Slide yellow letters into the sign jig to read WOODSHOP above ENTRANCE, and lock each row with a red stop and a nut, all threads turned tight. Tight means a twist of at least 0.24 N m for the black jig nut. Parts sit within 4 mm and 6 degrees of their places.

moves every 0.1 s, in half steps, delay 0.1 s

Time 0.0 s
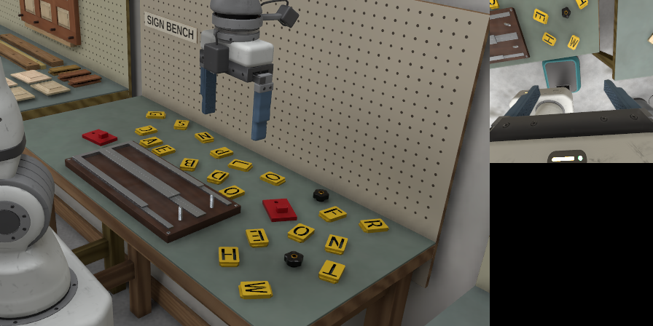C526 R498585450499600500563500422110e409512430

hold
B499500503
B498500510
B496500522
B495500536
B493500551
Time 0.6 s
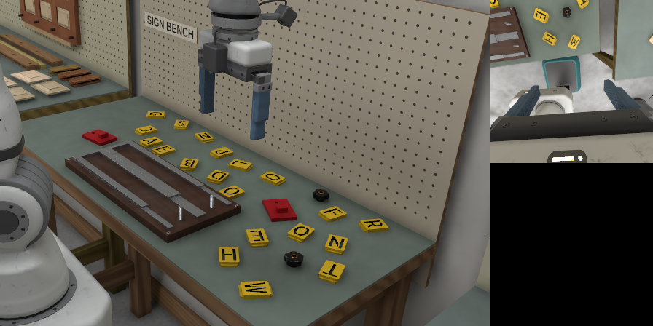C526 R498585450499600500564500423110e408512430

R499500502 B491500564
B488499576
B487499587
B487500597
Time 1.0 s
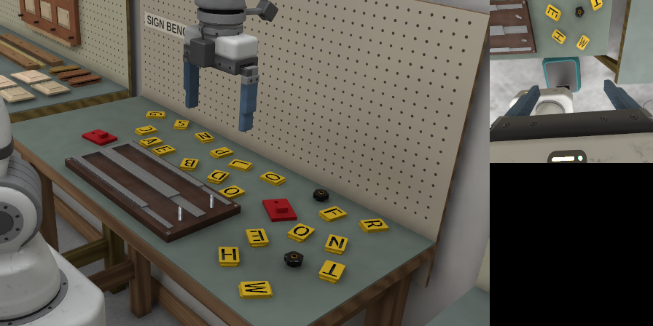C526 R491585458499600499572500431110e405512427

B486499606
R500500500 B485498615
R499500498500498500500 B485498621
B485498624
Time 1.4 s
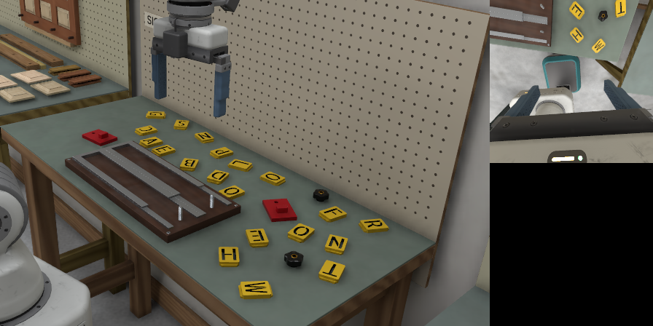C526 R479585468499600499584500446110e400512422

B484496623
B484496619
B488500611
R492502515 B486495600
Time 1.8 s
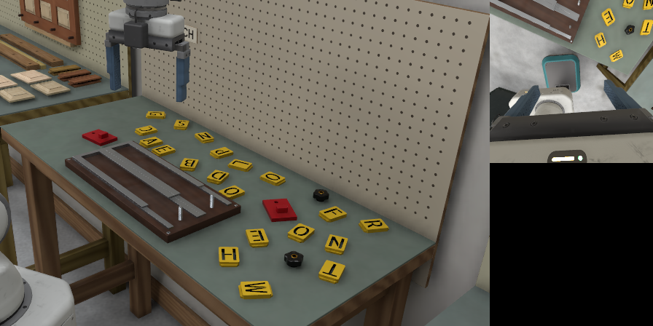C526 R460585480499600500596501471110e395512416

B485493590
B489498578
B489496571
R505500496 B490494557
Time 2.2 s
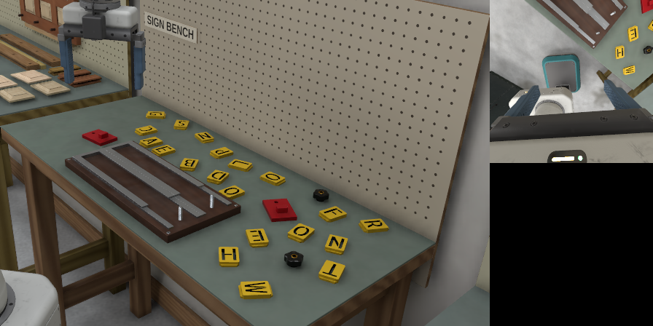C526 R440585489500600499600500493110e393512410

B493497546
R493502506500502500500 B496496537
B497495523
B502495513
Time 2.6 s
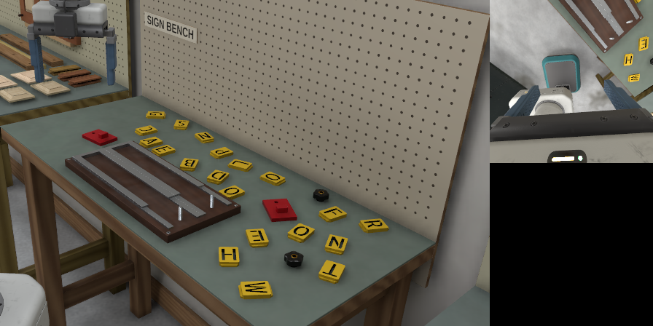C526 R430585489500600499600500504110e392512406

R499500502 B510495504
B521495496
B532495490
B542496488
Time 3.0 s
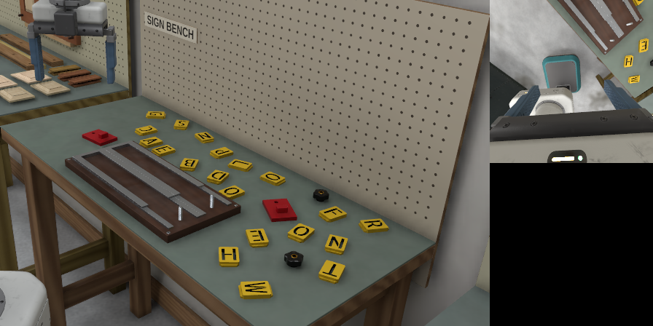C526 R431585492500600499600500503110e392512409

B549497486
B552497484
B550498481
B547498481
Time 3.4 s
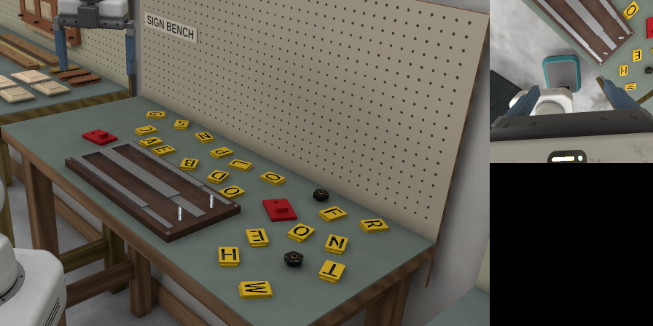C526 R437585508500600499600500497110e393512428

B540498484
B531498488
B519498496
hold
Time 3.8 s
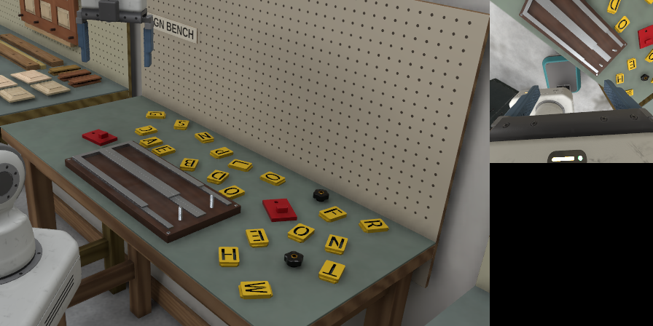C526 R442585522500600499600500491110e394512444

hold
hold
hold
R507504494500504500460 B500500500
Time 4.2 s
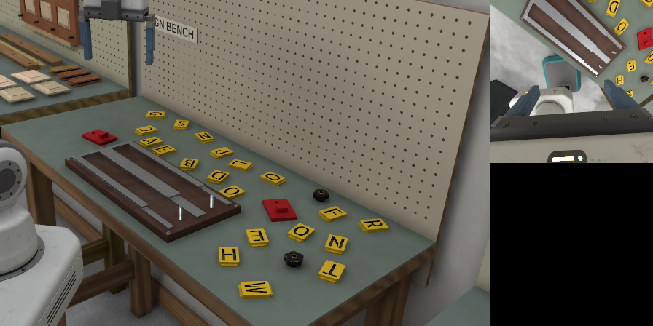C526 R442585523500600499600500491110e394512446

R518512482500510500460
R541528463500522500460
R562546447500532500460
R577562434500540500460
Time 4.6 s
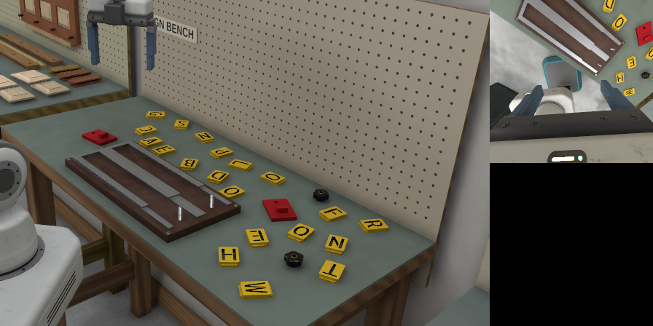C526 R446588520500600499599500484094e393512446

R581572427499544498462
R584578424499544498500
R584578424498544499500
R582578424498544499500
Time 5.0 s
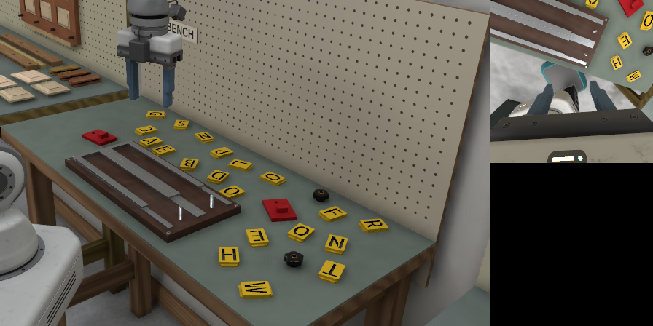C526 R462601506499600500590501456058e394512451

R582578424499546498500
R582578422499546498500
R581578420499544498500
R581578420498544499500
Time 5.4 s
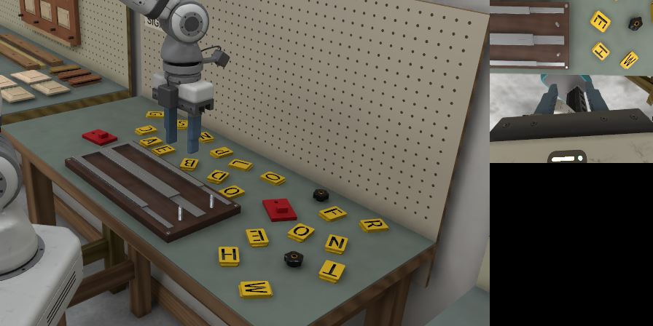C526 R478617491499600500572501431047e405512458

R579578421499544498500
R579578421499544498500
R579578421499546498500
R579578419498546499500
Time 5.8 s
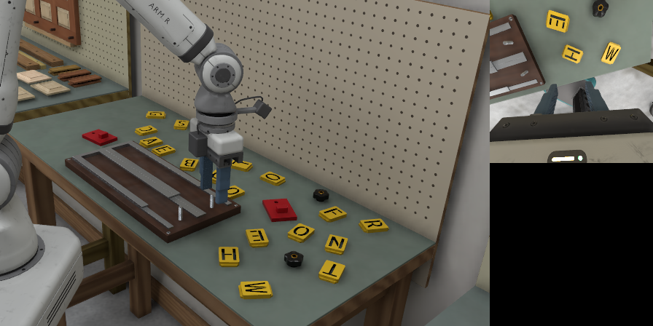C526 R493633476499600500548501413047e424515461

R575578422498544499500
R565570431499536498500
R551560446499530498500
R532538468499518498500
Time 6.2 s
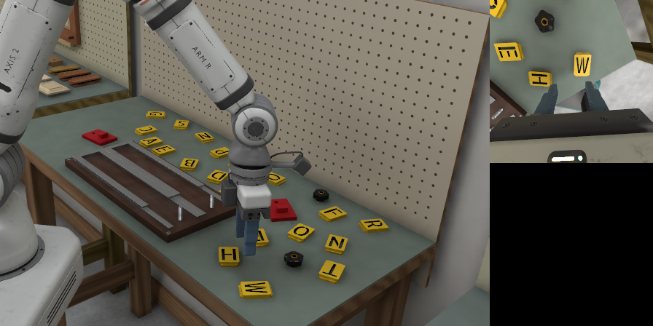C526 R508648460499600500521500402047e444522458

R513522488
hold
R500502500
hold
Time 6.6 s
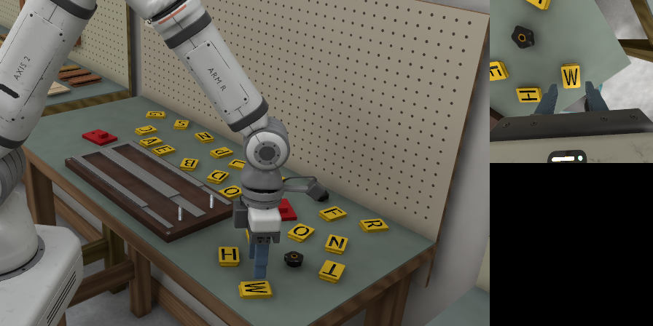C526 R512653456499600500513500401047e450525456

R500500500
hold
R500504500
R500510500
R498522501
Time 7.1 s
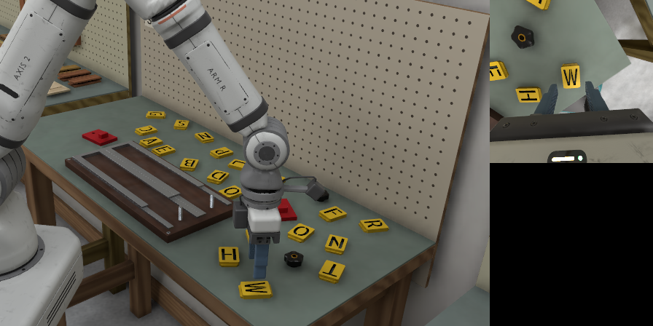C526 R512654456500600500513500401047e451525456

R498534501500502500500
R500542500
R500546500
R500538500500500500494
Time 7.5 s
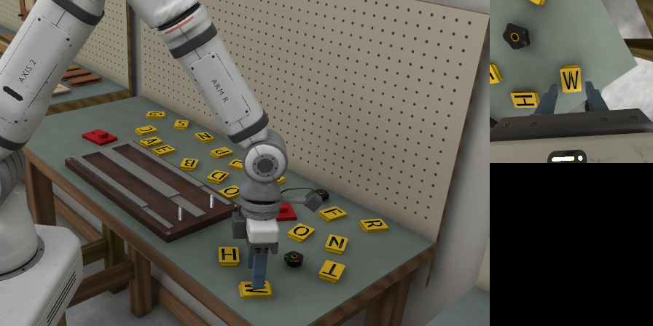C526 R512660456500600500513500401047e455528456

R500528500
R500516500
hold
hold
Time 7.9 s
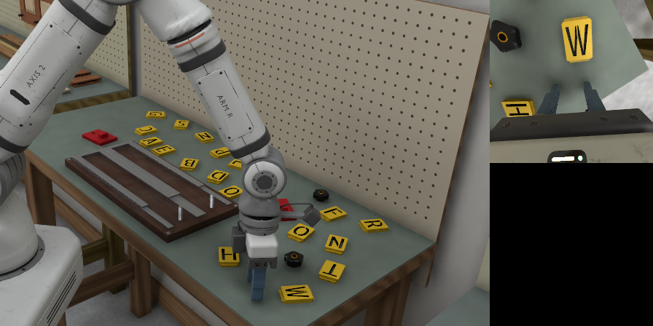C526 R512666456499600500513500401041e459531456

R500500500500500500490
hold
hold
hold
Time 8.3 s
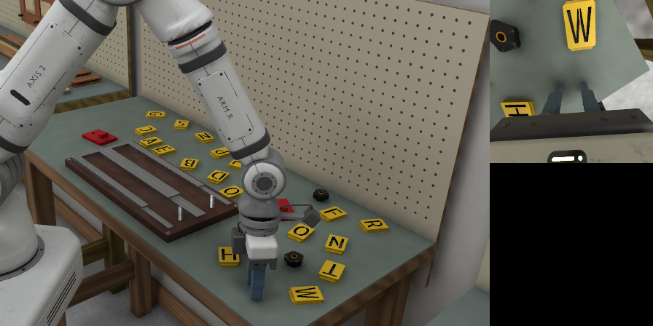C526 R512666456499600500513500401031e459531456

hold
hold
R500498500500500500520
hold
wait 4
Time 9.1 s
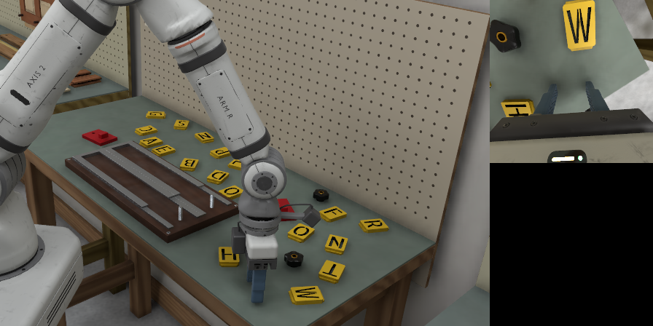C526 R512666456499600500513500401051e459531456

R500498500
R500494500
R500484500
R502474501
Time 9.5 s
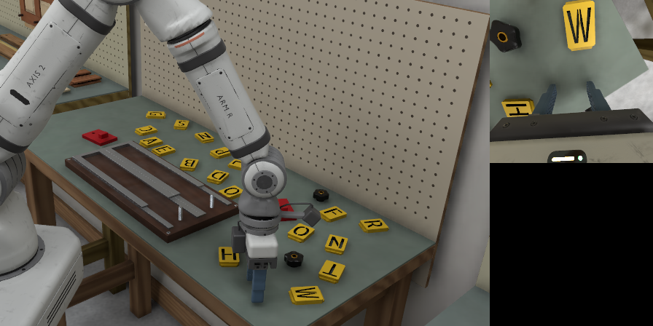C526 R512665456499600500513500401051e459531456

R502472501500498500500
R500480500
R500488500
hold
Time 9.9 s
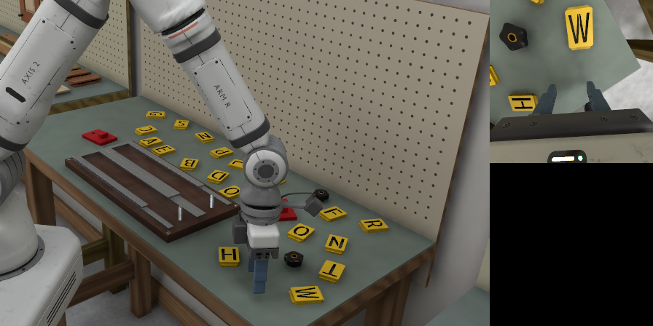C526 R512661456499600500513500401051e456528456

hold
hold
R500492500
R500480500
R500454500
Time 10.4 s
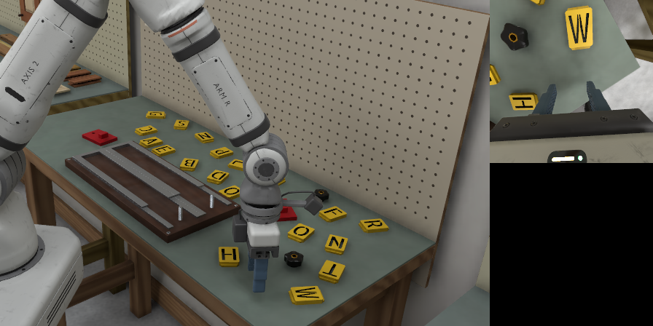C526 R512660456499600500513500401051e455528456

R500432500
R500416500
R498414501
R500424500
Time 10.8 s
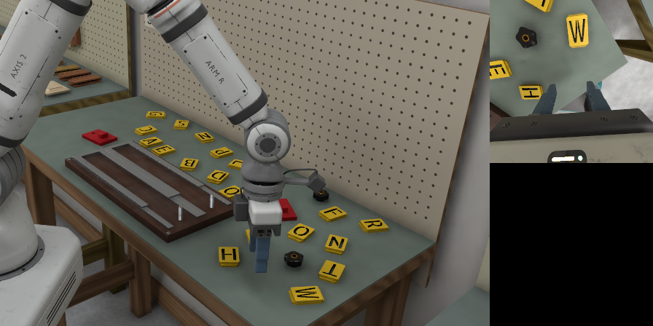C526 R512648456500600500513500401051e447523456

R500440500
R500466500
R500486500
hold
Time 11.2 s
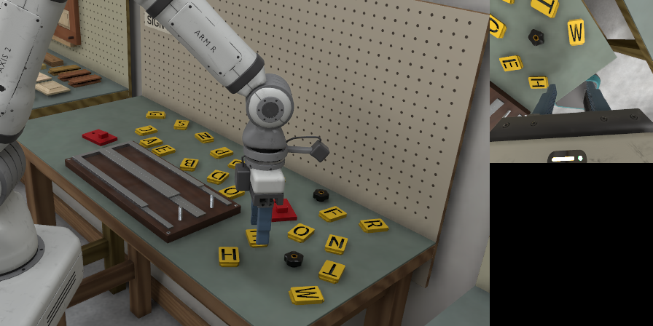C526 R512636456500600500513500401051e439519456

hold
R508506500500500500496
R518514499
R540534495500498500500
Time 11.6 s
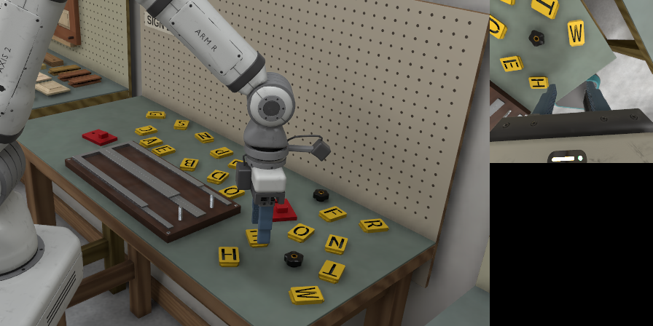C526 R513636456499600500513500401049e439520456

R559554494
R575576493500498500500
R577584492500498500500
R567580493499496498500
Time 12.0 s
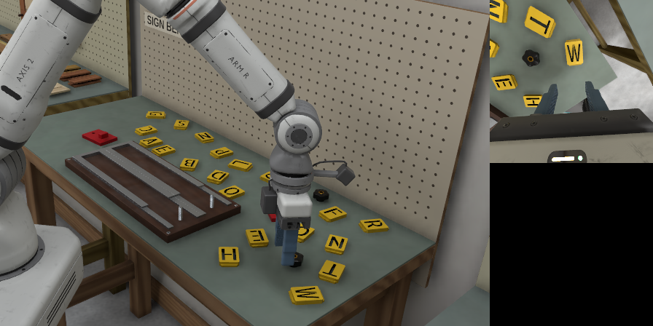C526 R525648455499600500515500401047e453526456

R553568495
R530546497
R512526499
R502508499
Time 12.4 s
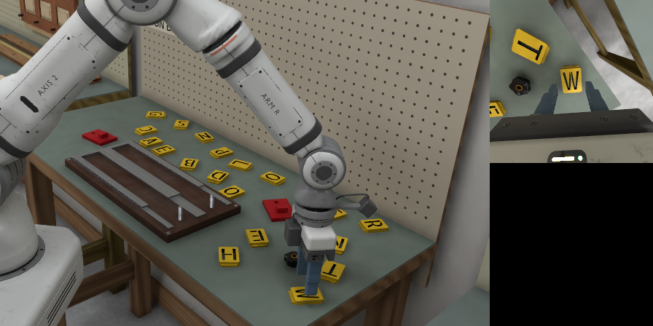C526 R534660454499600499516499401047e466537455

hold
hold
R500504500
R502510499
R502520499
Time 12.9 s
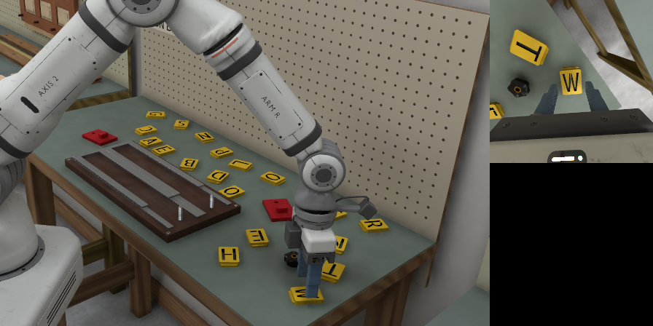C526 R534661454500600499516499401047e467537455

R502526499500500500494
R500524500
R500516500
hold
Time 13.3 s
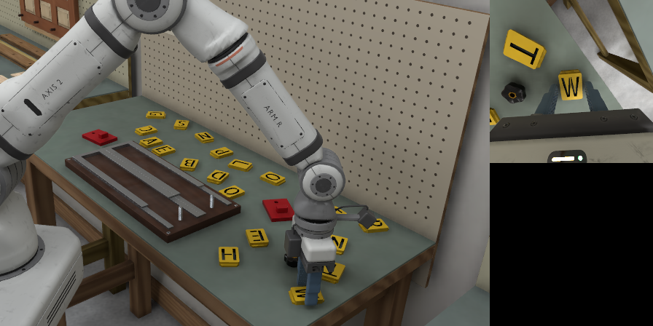C526 R535665454500600499516499401041e470540455

hold
R500500500500500500490
hold
hold
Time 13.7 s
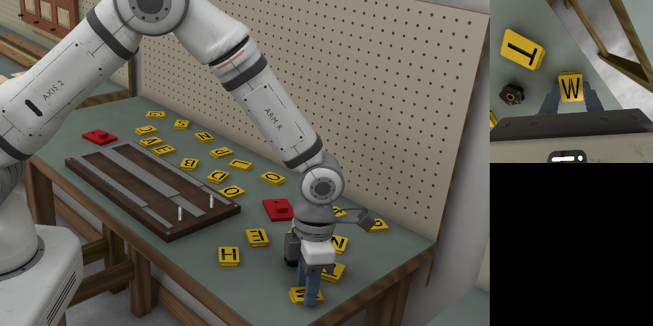C526 R534666454500600499516499401037e470540455

hold
R500500500500500500492
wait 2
R493492510501498502500
R481478526501494502500
R458452558499488502500
R439430586499482502500
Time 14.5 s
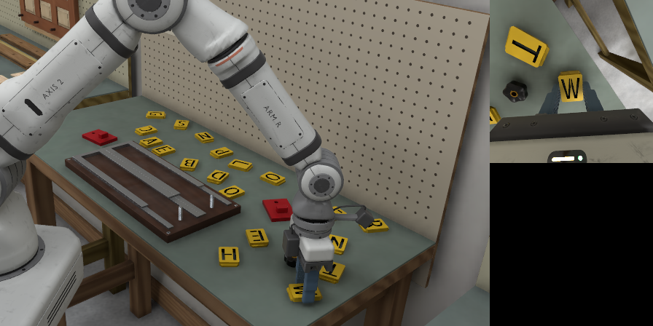C526 R533665456499600500518500402037e469539456

R425428607499476504500
R419444615500474506500
R417470618500474506500
R415488618499476504500
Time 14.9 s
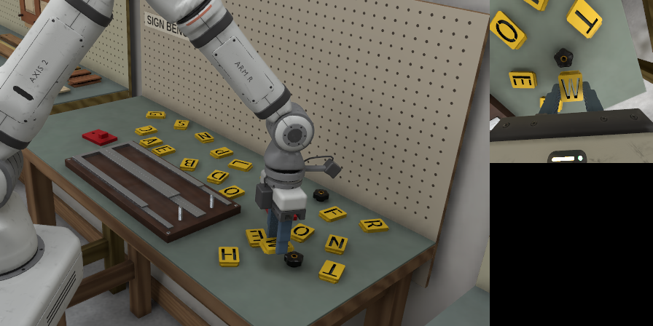C526 R519652475497600498532499405037e455528465

R415498616499476504500
R417500616499474504500
R417500618500474506500
R417502618500474506500
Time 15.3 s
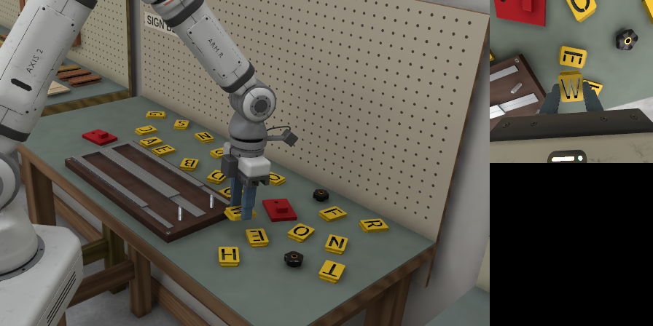C526 R503650498495600496548499412037e446525475

R417504618499476504500
R420510613499476504500
R435524592499480504500
R452536566499486504500
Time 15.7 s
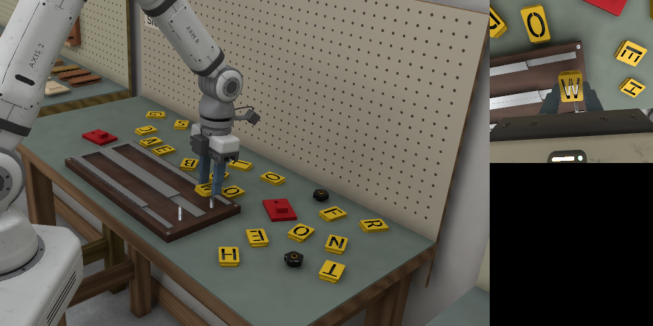C526 R486651521493600493562499422037e439525486

R475534536501492502500
R490524515
R499512502
hold
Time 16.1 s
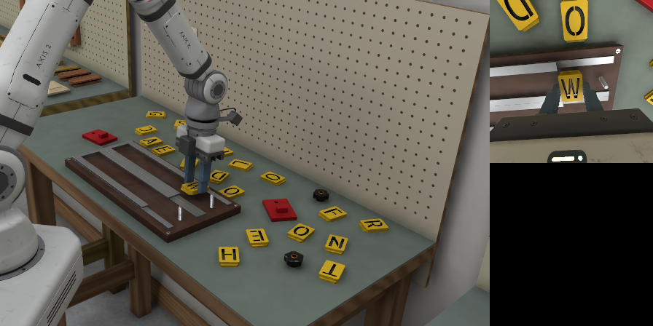C526 R480657530492599493568500426037e440528493

hold
hold
R501506498
R503512497
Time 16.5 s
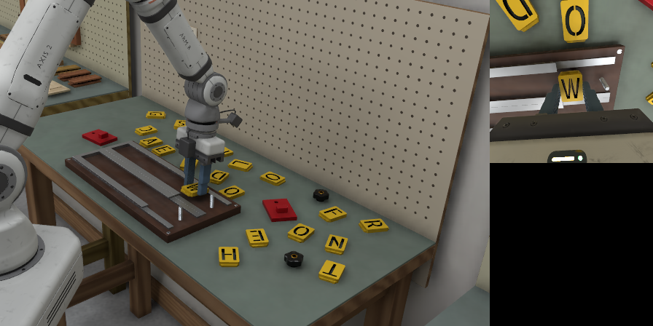C526 R480658530492599493568500426037e440528493

R502514499
R502510499
R502506501
R503504503501500498500
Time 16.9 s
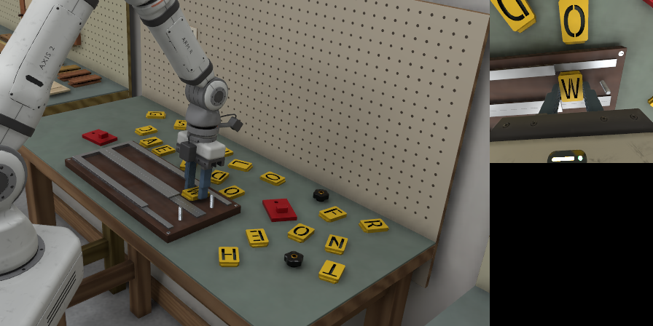C526 R480660530492599493568500426037e442529494

R503504503505500494500
R501504502508500491500
R500504500509500489500
R500504500509500489510
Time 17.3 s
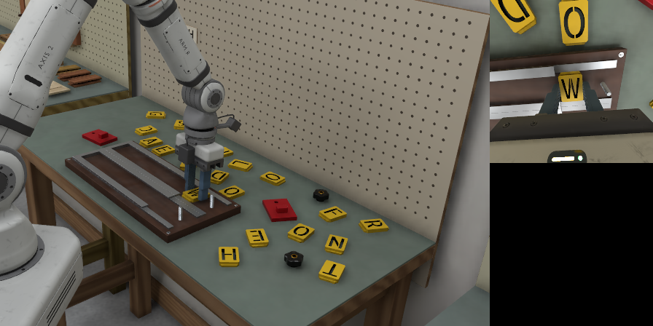C526 R480661530496600496568500426037e441529494

R500504500507500494506
hold
hold
hold
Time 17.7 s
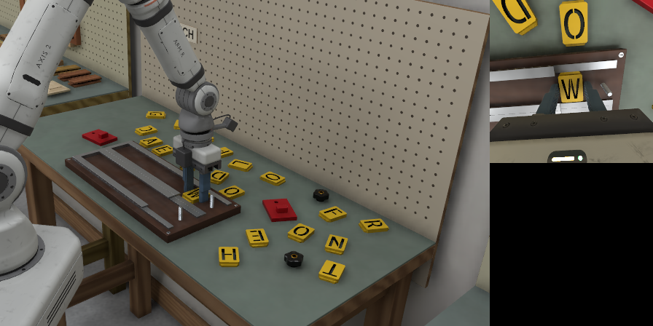C526 R480662530500600500568500426043e440528493

hold
R489500512
R476500526
R464500540
R460498543
R465498537
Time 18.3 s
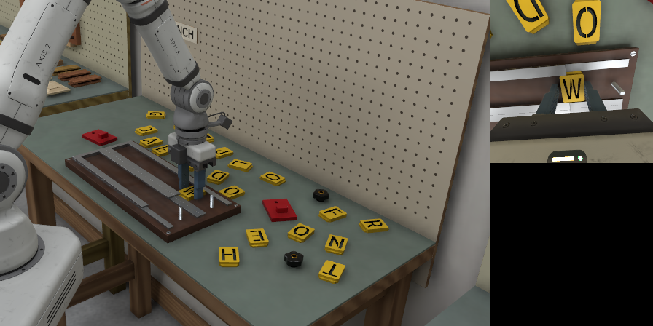C526 R476662535500600500568500426043e438528495

R474498526
R489492513
R504482505
R532474503
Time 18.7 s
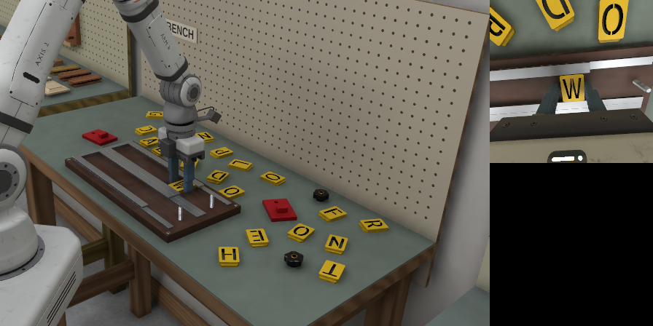C526 R471661540500600500568500426043e435528498

R562474507500502500505
R595484510
R612496513
R605510511500502500500
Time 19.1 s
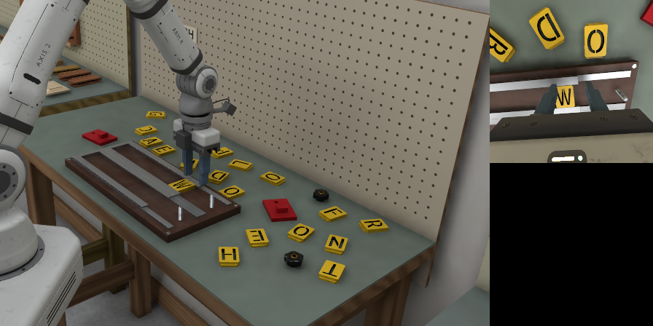C526 R482656542500600500567500426048e439529497

R584518509
R549520505
R521516502
hold
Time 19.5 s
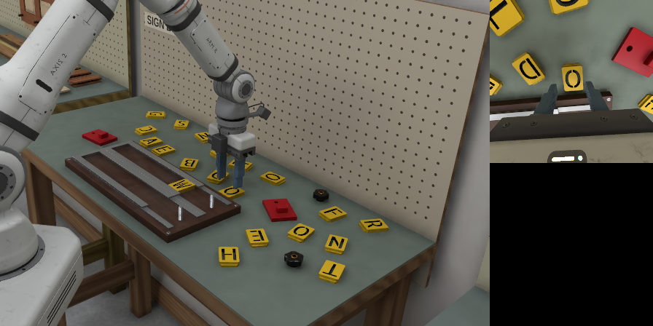C526 R499659544500600500566500425048e449536499

hold
hold
hold
R500504500
R500510500
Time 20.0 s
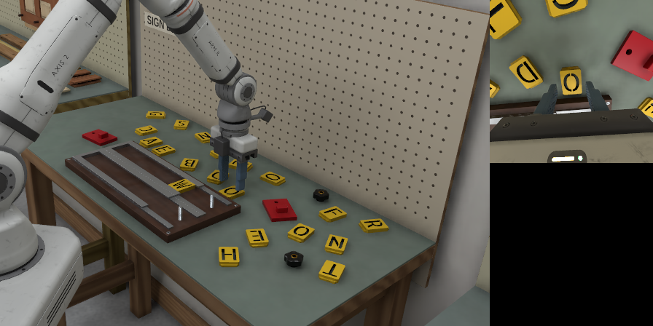C526 R500660544500600500566500425048e450537500

R500522500
R500528500500500500493
R500526500
R500516500
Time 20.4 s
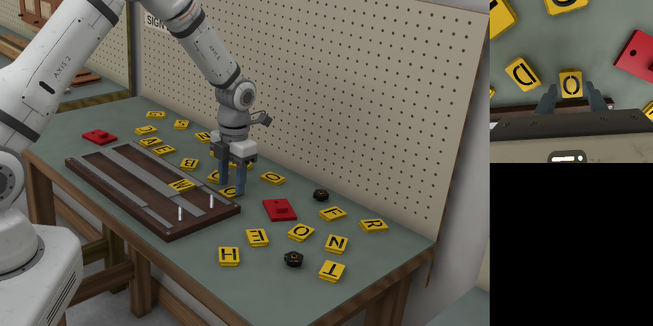C526 R500664544500600500566500425046e451538501

R500508500
hold
hold
R500498500500500500490
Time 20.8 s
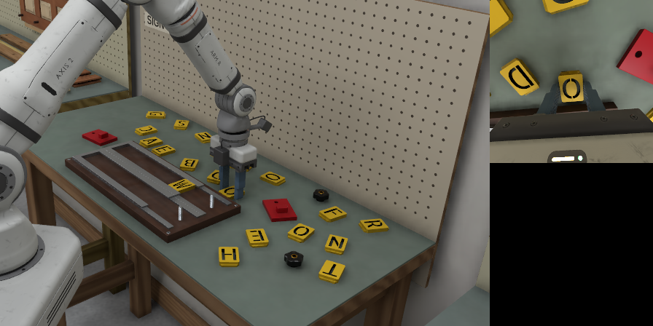C526 R500667544500600500566500425041e452540502

hold
hold
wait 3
R500498500500500500493
R500490500
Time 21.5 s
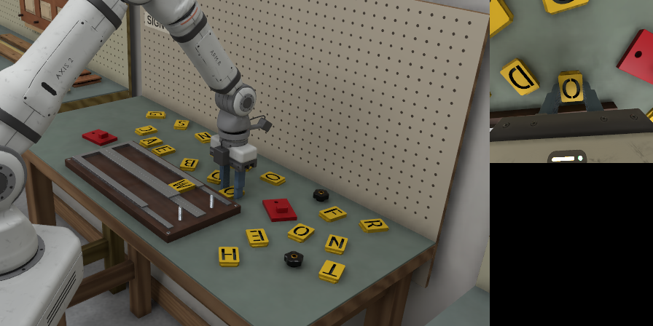C526 R500666544500600500566500425037e452540502

R497478497
R484456488499500502500
R466442476495500506500
R440452459494498508500
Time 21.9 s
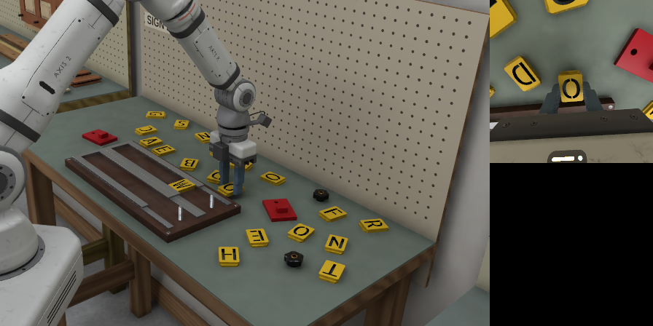C526 R499662543500600500566500425037e450537500

R420474446492498509500
R419500444490498509500
R435514454492498509500
R461520474
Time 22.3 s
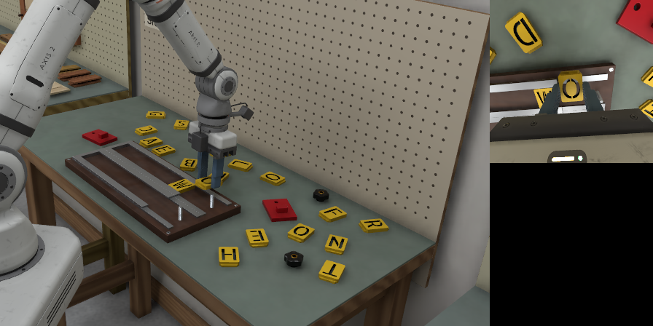C526 R485656534495600495567500426037e442529494

R484516488499500502500
hold
hold
R500500500
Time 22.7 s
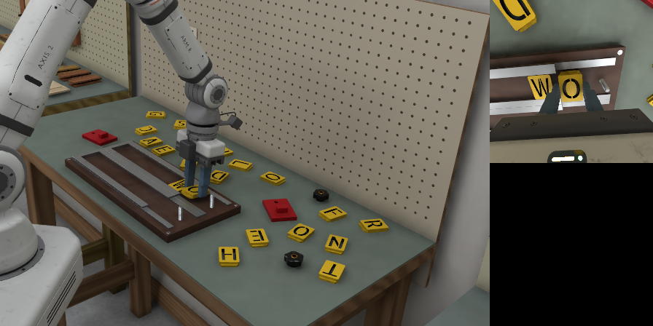C526 R480659530492599493568500426037e441529494

hold
hold
R500504500
R500508500
R502510501
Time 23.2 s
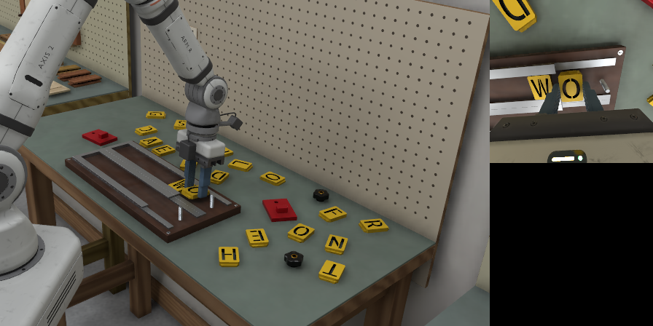C526 R480659530492599493568500426037e441529494

R503506503501500498500
R503504503505500494500
R501502502508500491500
R500504500509500489500
